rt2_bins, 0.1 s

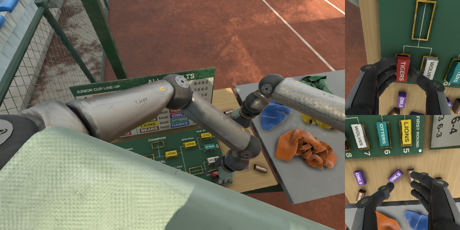R 514 -159 116, 0 1 -100, 86 51 0, 36, tips 0 -28 145, 23 26 147, 0 26 147, -23 26 147. L 300 -147 42, -3 -1 -100, 86 51 -3, 20, tips 0 19 144, 23 -19 146, 0 -19 146, -23 -19 146. Base. Head 20 60. Camera 118 20 798, 46 17 -87, 34 -94 0

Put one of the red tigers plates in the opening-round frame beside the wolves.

0 128 128 128 128 128 128 183 128 128 128 128 128 128 128 128 128 128 128 128 128 128 125 128 128 128 244 128 135 132 128 124 130 128 124 130 128 124 130 128 128 128 128 128
